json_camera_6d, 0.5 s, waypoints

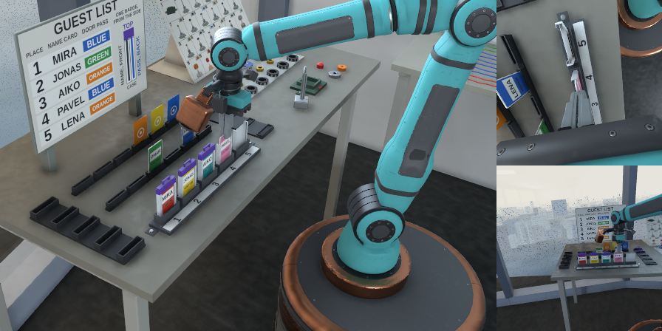R -56 -83 1483, -6 82 57, 87 32 -38, 1. Camera 1666, 6 -82 -57
{"arm": {"position": [-0.056, -0.083, 1.483], "rotation": [0.497, -0.471, 0.729, 0.866, 0.322, -0.382], "gripper": 0.001}}

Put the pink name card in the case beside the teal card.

{"arm": {"position": [-0.057, -0.076, 1.487], "rotation": [0.496, -0.470, 0.730, 0.866, 0.323, -0.381], "gripper": 0.000}}
